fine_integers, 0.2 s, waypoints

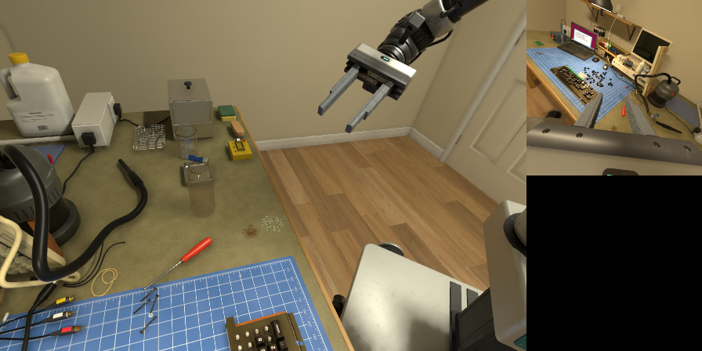R 432 -9 346, 25 86 -44, 96 -17 20, 54. Camera 338 492 582, 34 -70 -63, -87 -48 7
43224,-880,34584,-16600,-15707,-12294,5372

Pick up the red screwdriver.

45040,1272,31803,-18468,-16517,-10226,5372
